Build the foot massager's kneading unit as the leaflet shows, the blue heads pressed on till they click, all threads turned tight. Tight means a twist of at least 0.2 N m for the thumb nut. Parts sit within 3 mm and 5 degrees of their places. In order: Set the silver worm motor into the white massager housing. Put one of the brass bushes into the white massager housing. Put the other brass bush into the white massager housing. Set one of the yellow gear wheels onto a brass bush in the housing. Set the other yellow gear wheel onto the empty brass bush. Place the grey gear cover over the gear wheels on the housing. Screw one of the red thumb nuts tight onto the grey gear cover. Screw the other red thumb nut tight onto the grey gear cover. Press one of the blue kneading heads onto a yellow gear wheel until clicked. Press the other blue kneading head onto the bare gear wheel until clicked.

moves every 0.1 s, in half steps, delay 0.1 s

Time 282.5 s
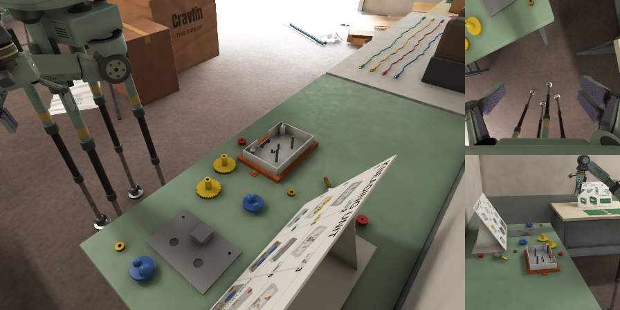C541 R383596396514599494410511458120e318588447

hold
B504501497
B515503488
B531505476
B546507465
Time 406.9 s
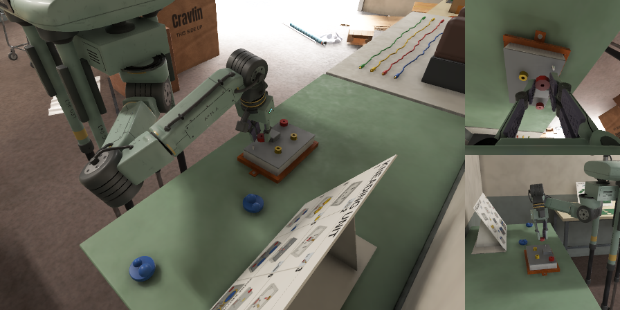C541 R514629418516594529412501547025e434606355

R485522505497482505500
R496514501498494502500
hold
R500500500
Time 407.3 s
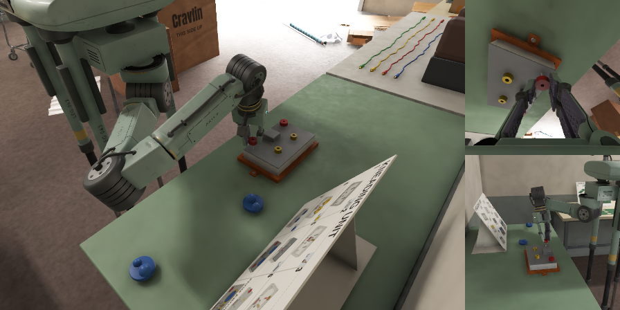C541 R509633420509595528405500530025e435609355

hold
hold
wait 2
R500502500
R502504502
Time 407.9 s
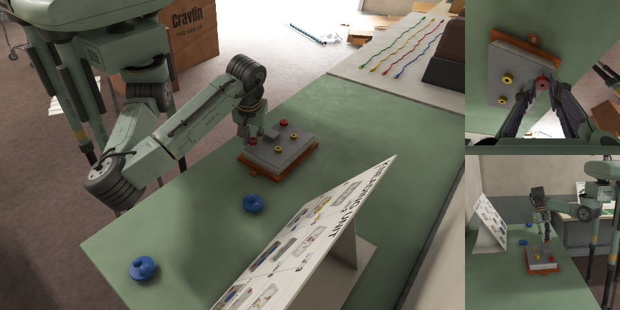C541 R509633420509596528405500530025e435608355

R503508504
R503510504
R500512502
R500512500
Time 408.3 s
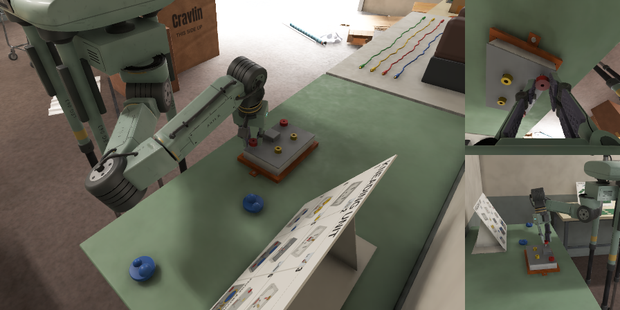C541 R510634420509596528405500530025e436609355

R500512498
R500516498
R500500500
R500498500
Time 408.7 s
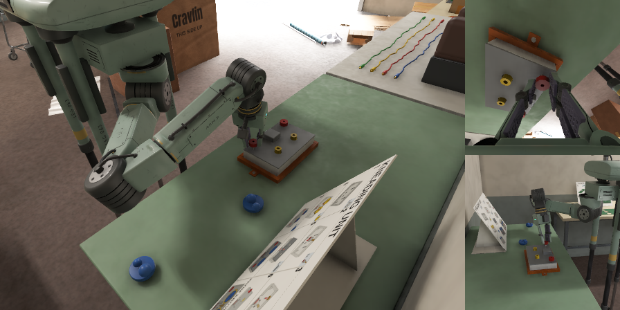C541 R510635420509595529405500530025e435610355

hold
hold
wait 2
R500498500
R500500500
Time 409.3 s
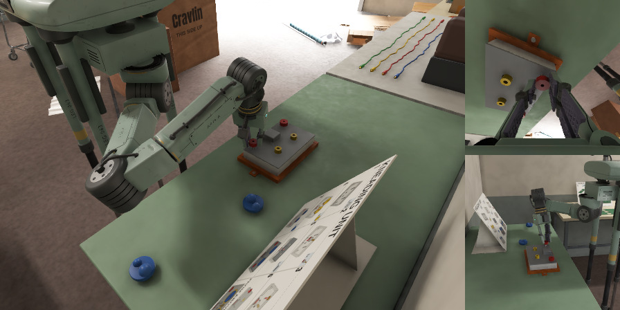C541 R510635420509596528405500531025e436610355

R500502500
R500506500
R500506500
R500506500
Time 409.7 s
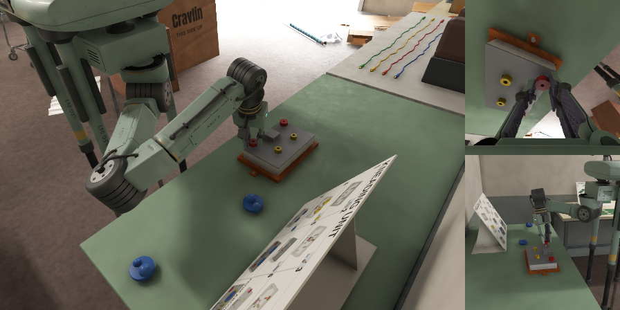C541 R510635420509596528405500531025e436610355

R500506500
hold
R500506500
hold
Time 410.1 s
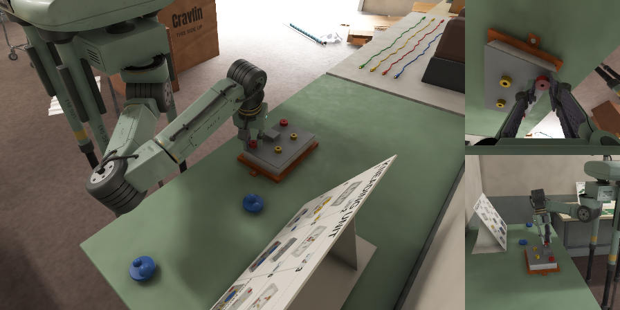C541 R510636420509596528405500531025e435611355

R500502502
R500504502
R500506502
R500506500
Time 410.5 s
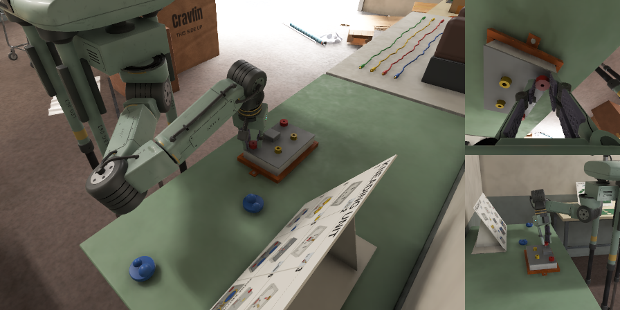C541 R510637420509596528405500531025e435611355

R500506500
R500506500
R500508500498500500500
hold
hold
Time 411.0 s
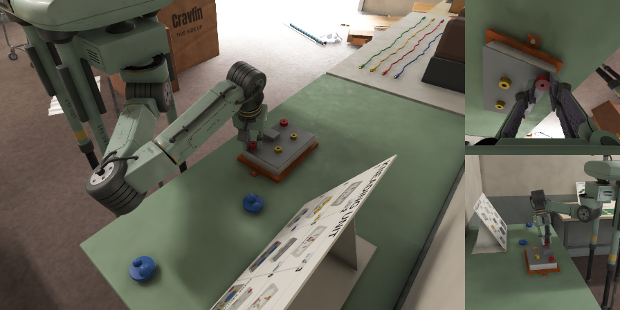C541 R510637420509596528405500531025e435612355

hold
R500506500500500500500
hold
R500500500
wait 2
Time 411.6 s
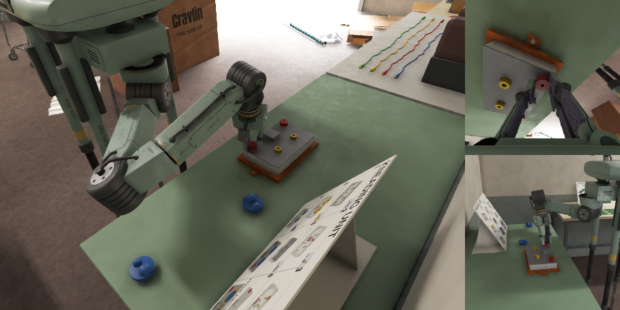C541 R510637420509596528405500530025e435612355

hold
hold
R500500500500500500510
hold
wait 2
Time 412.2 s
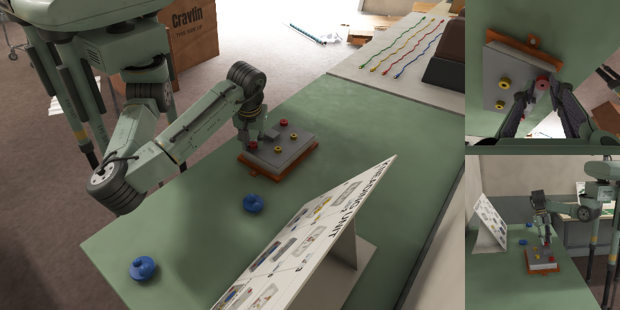C541 R510637420509596528405500530032e435612355

hold
R500500500496500501500
R502498500490500504500
R502498502483500505500
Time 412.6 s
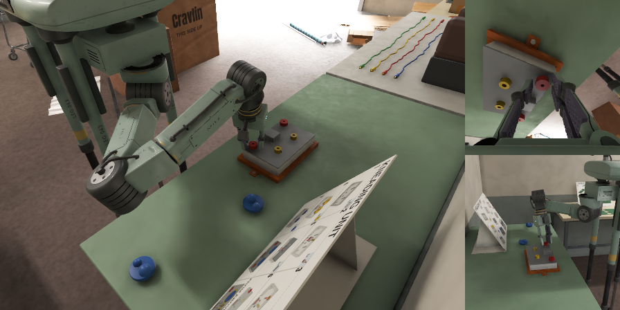C541 R510637420508596526405500530035e435611355

R503502504477500506500
R501504504475500508500
R501504504475500508500
R500504502479500508500e530446509
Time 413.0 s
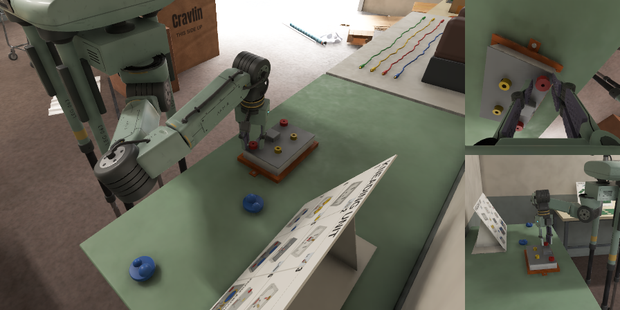C541 R510637421503599511405500530035e442602355

R500502500483500505500e520446511
R500500500490500502500
R500500500496500501500
hold
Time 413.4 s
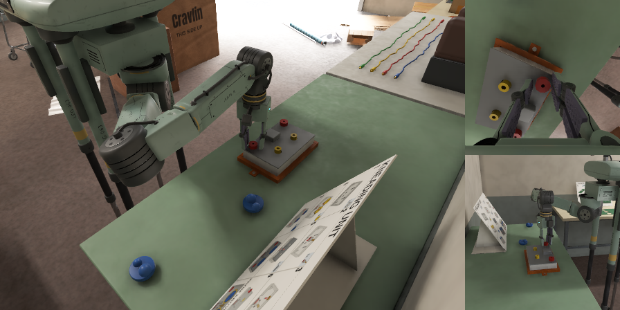C541 R510638421500600500405500530035e447593357

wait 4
R500502500
hold
hold
R500500500500492500500
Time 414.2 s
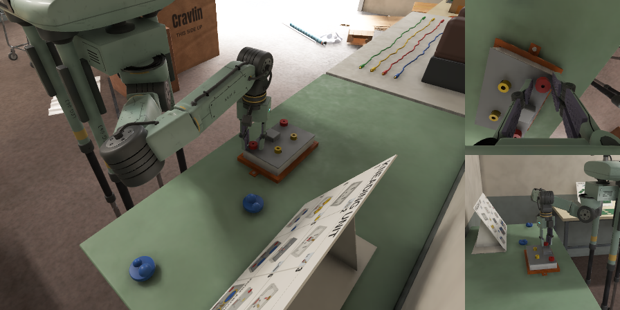C541 R510638421500600500405500531035e448593357

R500500500500456500500e498490502
R500500500500414500500e498490502
R500500500500392500500e498490502
R500500500500386500500e502500500
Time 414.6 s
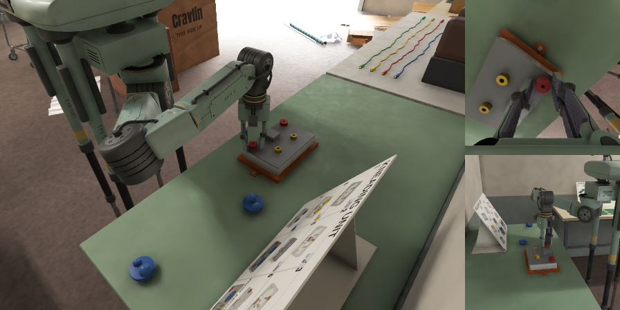C541 R510638421500600500401500511035e447592357

R500500500500386500500e504508499
R500500500500388500500e502502500
R500500500500386500500e502502500
R500500500500386500500e498494500
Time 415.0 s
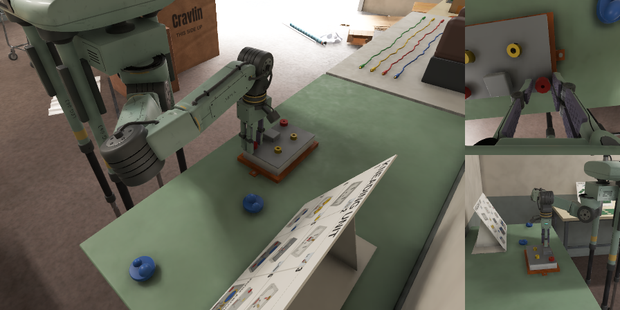C541 R510638421500600500430500428035e448592357

R500500500500386500500e500500500
R500500500500384500500e498494500
R500500500500384500500e504514497
R500500500500394500500e510528496
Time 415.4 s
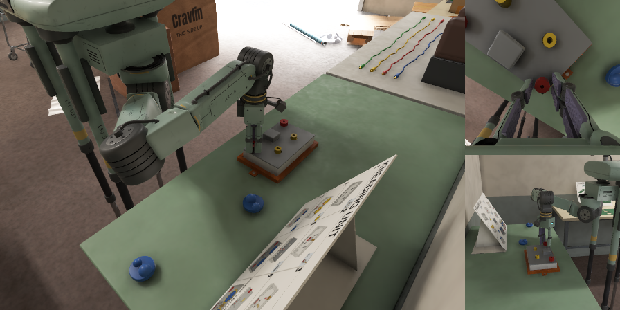C541 R510638421500600500505500400035e448592358

R500502500500432500500
R500500500500472500500
R500500500
hold
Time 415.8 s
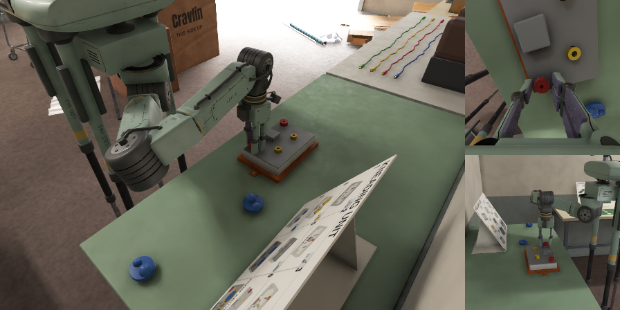C541 R510638421500600500553500415035e449596357

R500500500500502500482
R500500500
R500500500500502500500
R500500500500502500500
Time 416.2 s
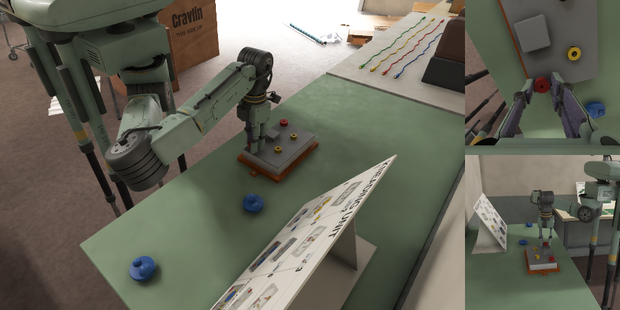C541 R510638421500600500552500415027e449596357

R500500500500502500500
R500500500500504500500
R500500500500510500500
R500500500500546500500e492478501
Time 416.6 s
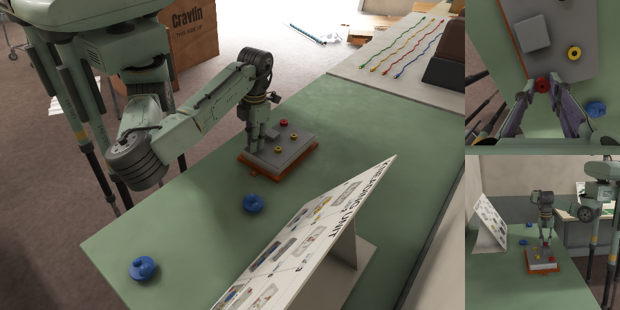C541 R510638421500600500551500414025e449596357

R500500500500586500500
R500500500500608500490e481450507
R500500500500610500500
R500500500500614500500e482446511
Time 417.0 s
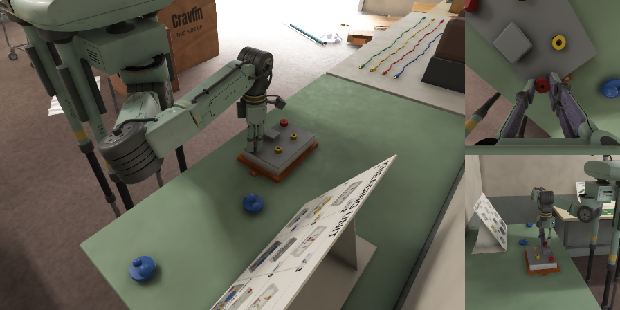C541 R510638421500600500504500400025e447590358

R500500500500614500500
R500500500500612500500
R500500500500612500500e493480505
R500500500500610500500e497488505
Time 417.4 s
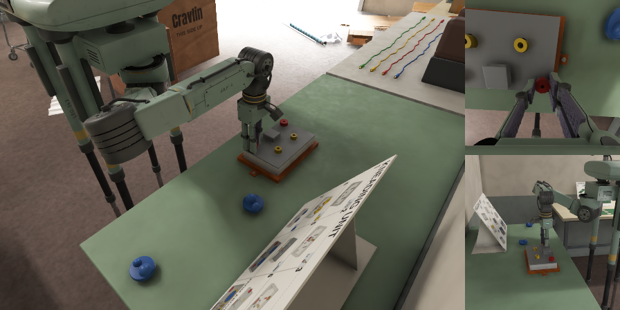C541 R510638421500600500438500422025e443580360

R500500500500612500500e500500500
R500500500500612500500e498494502
R500500502500610500500e502500500
R500500502500614500500e502506498
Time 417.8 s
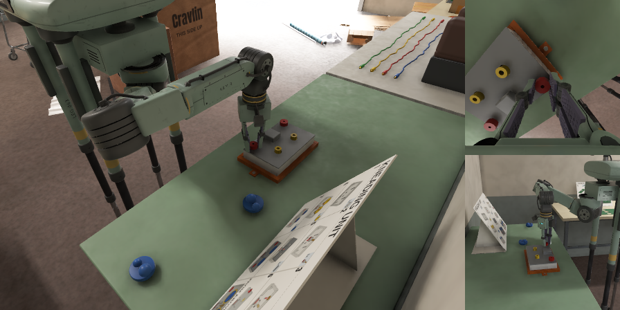C541 R510638421500600500400500499025e443578361

R502500502500612500500e502502498
R502500500500612500500e500500500
R502500500500612500500e498494502
R502500500500610500500e500498500
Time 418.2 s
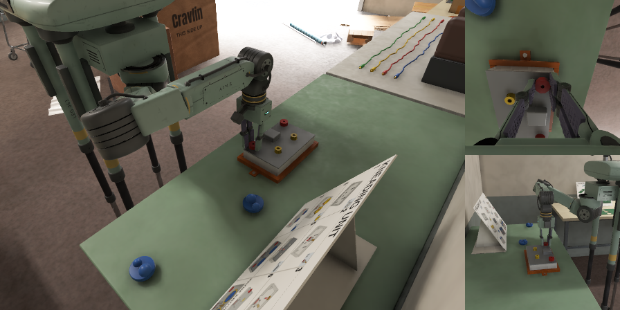C541 R510638421500600500431500572025e443579360

R502500500500610500500e500496500
R502500500500614500500e504508497
R502500500500612500500
R502500500500612500500e502502500
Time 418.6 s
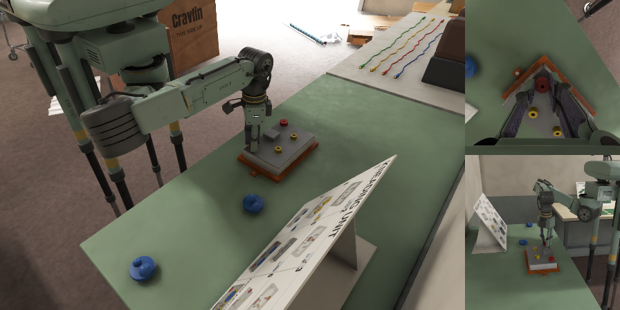C541 R510638421500600500493500600025e443578361

R502500500500610500500e502504498
R502500500500610498500e504510497
R502500500500614498500e498496500
R502498500500614500500e500500500
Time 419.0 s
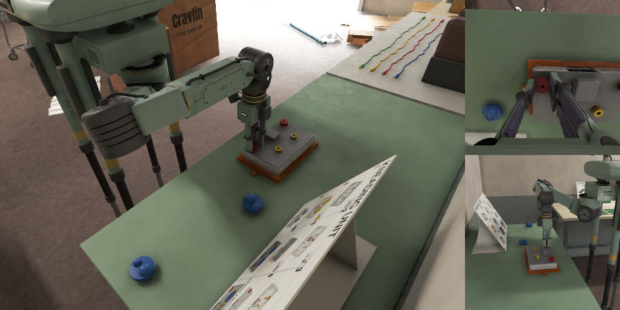C541 R510638421500600500573500568025e443579360

R502498500500614500500e498492502
R502498500500614498500e498498500
R502498498500608498500
R502498498500568500500
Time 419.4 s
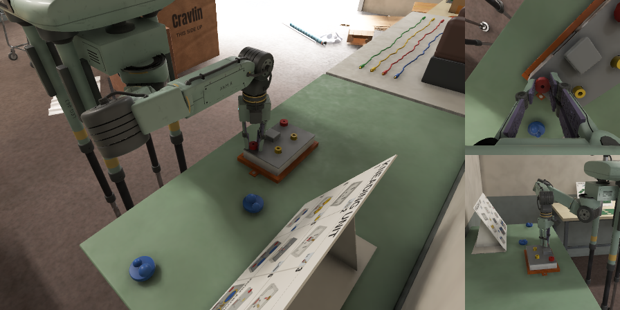C541 R510638421500600500600500495025e443578361

R500498498500526500500
hold
hold
R500498500500498498510
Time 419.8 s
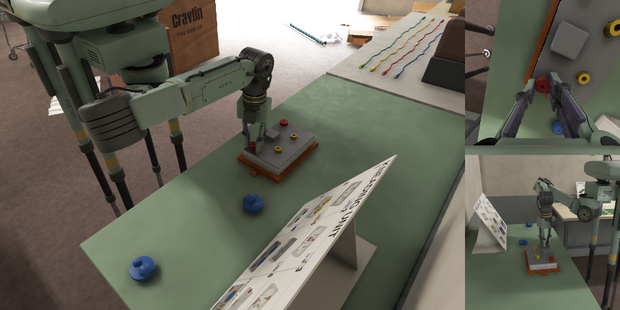C541 R510638421500600500593501464025e442576361

hold
R500498500500496500500
R500500498500490500500
R500502500500454500500
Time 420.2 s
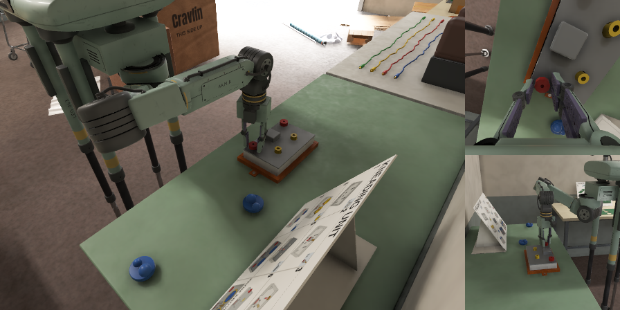C541 R510638421500600500594500466035e442576361

R500502500500416500500
R500500500498394500500
R500500500498390500500
R500500500500390500500e519546491
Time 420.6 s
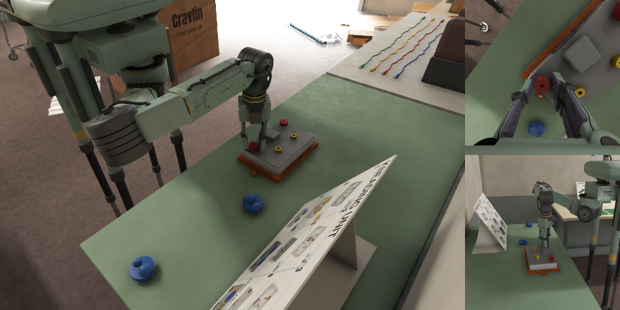C541 R510638421500600500600500505035e444583359

R500500500500392500500
R500500500500390500500e510522496
R500502500500390500500e504506499
R500500500500392500500e504504499
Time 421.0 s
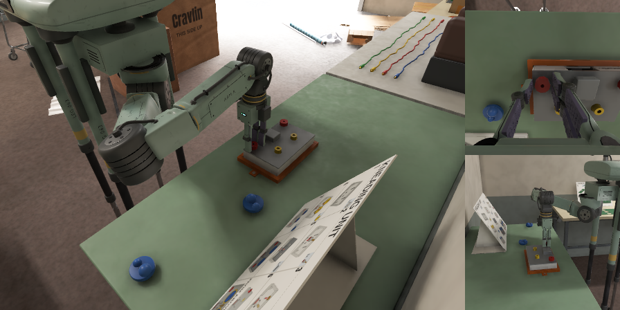C541 R510638421500600500559500580035e447592357

R500500500500392500500e500500500
R500500500500390500500e502500500
R500500500500390500500e498492500
R500500500500390500500e504506499
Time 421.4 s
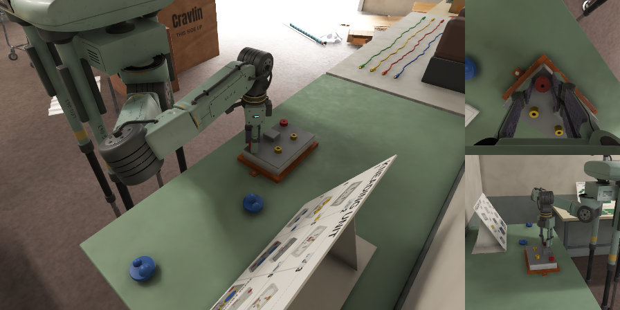C541 R510638421500600500486500599035e447592357

R500500500500392500500e498496500
R500502500500392500500e502504500
R500500500500390498500e500498500
R500500500500390498500e502502500
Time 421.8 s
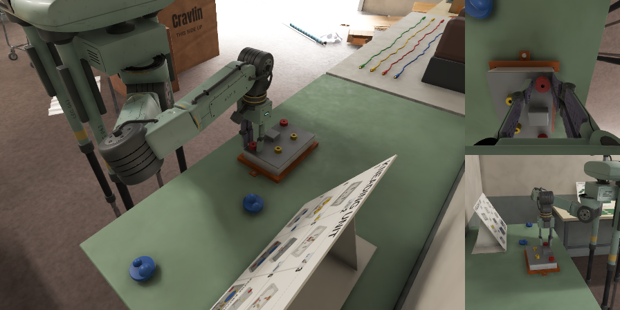C541 R510638421500600500420500561035e447592357

R500500500500392500500e498494500
R500500500500390500500e500498500
R500500500500390500500e504506499
R500500500500390500500e500500500
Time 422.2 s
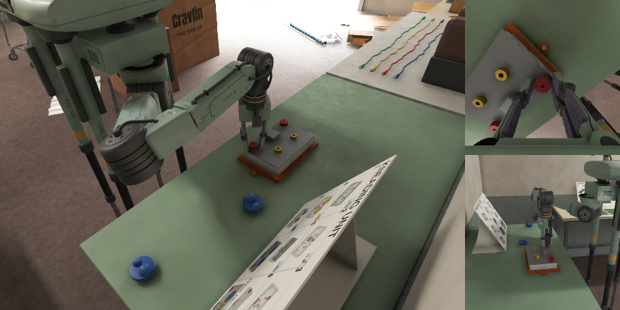C541 R510638421500600500400500497035e447592357

R500500500500392500500e500498500
R500500500500390500500e498490500
R500502500500390500500e504508499
R500502500500392500500e500498500
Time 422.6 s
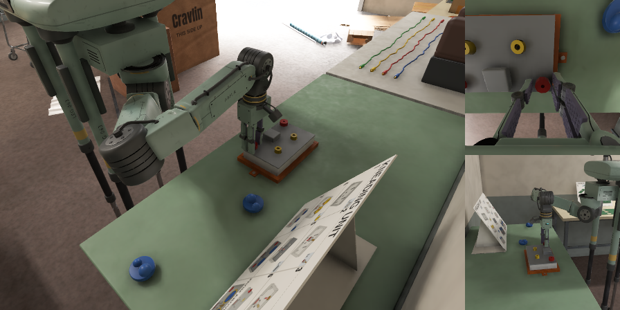C541 R510638421500600500439500421035e447592357

R500500500500396500500e500504498
R500498500500432500500
R500500500500472500500
hold
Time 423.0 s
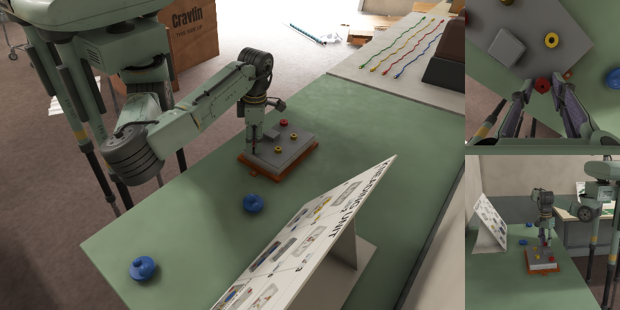C541 R510638421500600500501500400035e448593357

hold
R500500500500502500482
hold
R500500500500504500500
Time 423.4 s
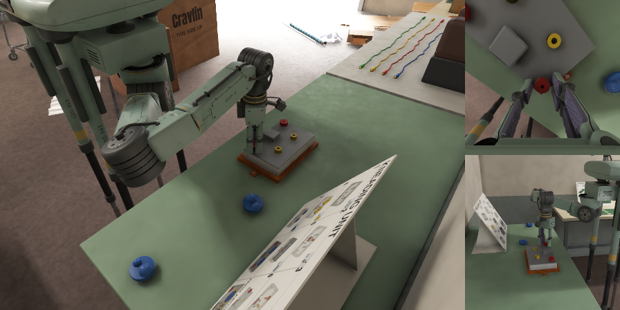C541 R510638421500600500503500400034e448593357

hold
hold
R500500500500510500500
R500500500500546500500e490474504
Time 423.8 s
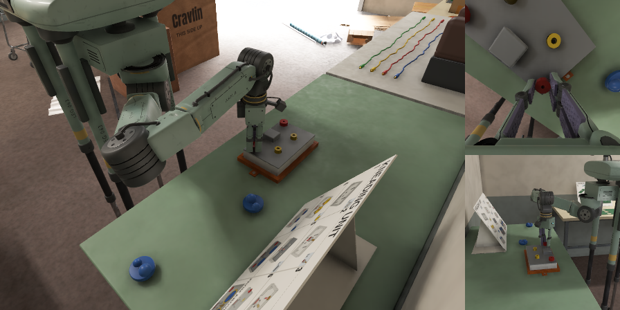C541 R510638421500600500502500400026e448593357

R500500500500584500500
R500500500500606500500e481450509
R500500500500608500500
R500500500500610500500e482446513
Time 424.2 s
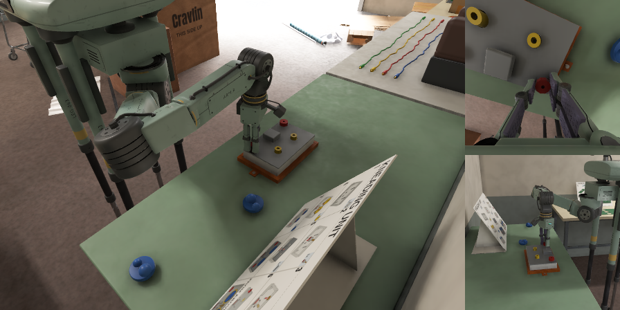C541 R510638421500600500454500411025e446587358

R500500500500608500500
R500500500500612500500e493480505
R500500500500610500500e498496502
R500500500500610500500e502504498
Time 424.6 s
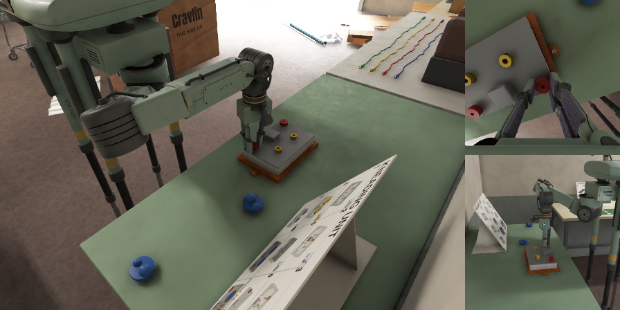C541 R510638421500600500405500470025e443578361

R500500500500610500500e500496502
R500500500500612500500e502502500
R500500502500610500500e504508497
R502500502500610500500e504504499
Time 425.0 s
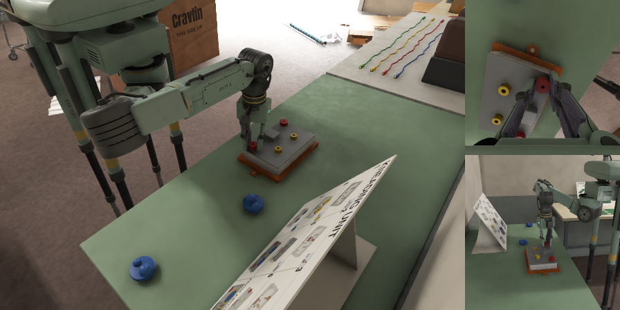C541 R510638421500600500411500546025e442578360

R502500502500608500500e504502499
R502500502500610500500e500496500
R502500502500610500500e500498500
R502500502500610498500e498496500
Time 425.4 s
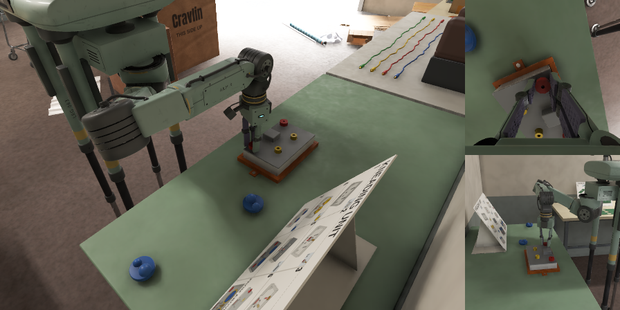C541 R510638421500600500469500595025e443579360

R502500502500610498500e500500500
R502500500500608500500e500498500
R504500499500608500500e502502500
R504500499500610498500e500498502
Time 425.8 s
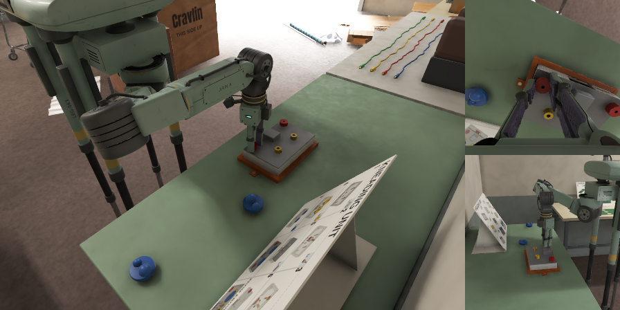C541 R510638421500600500545500589025e443579360

R504500499500610498500e504508497
R504500499500608500500e502496502
R504500499500610500500e504504499
R502500500498610500500
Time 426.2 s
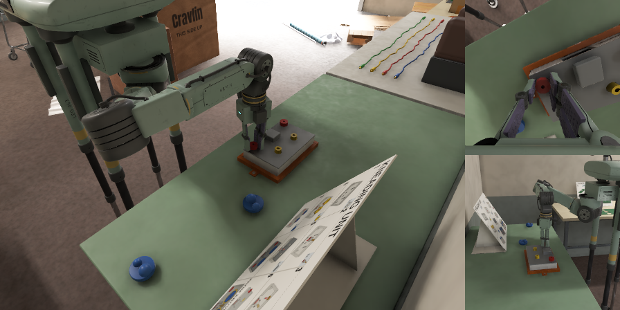C541 R510638421500600500592500540025e443579360

R502500500498604500500
R502500500500568500500
hold
R502500498500504500500
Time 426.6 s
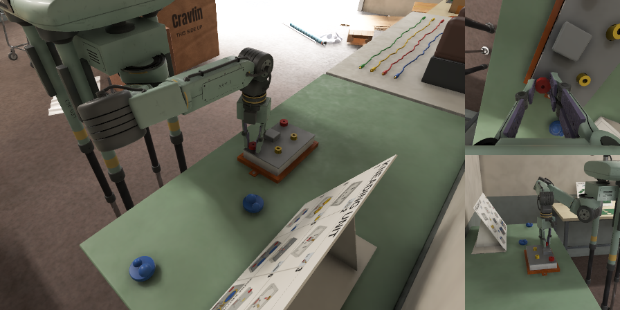C541 R510639421500600500594500466025e442575362

hold
R502500498500500500510
hold
R502500498500498500500
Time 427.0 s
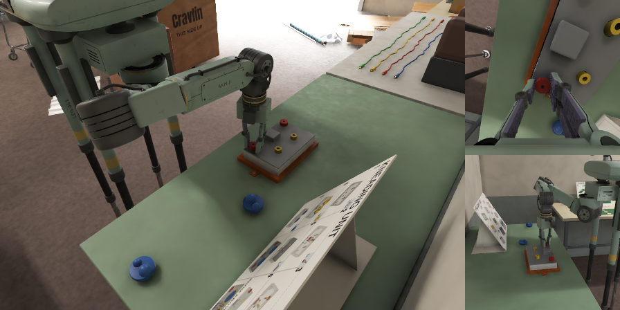C541 R510639421500600500593500463028e442575362

R500500500498496500500
R500500500498490500500
R500500500500454500500
R500500500502416500500
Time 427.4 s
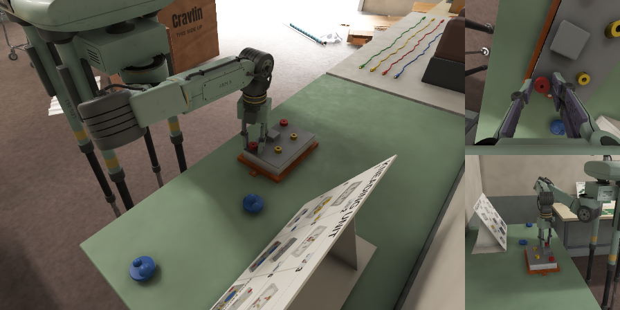C541 R510639421500600499595500469035e442575362

R500500500500396500500
R500502502500390500500
R500500502500390500500
R500500500500388500500e517546491
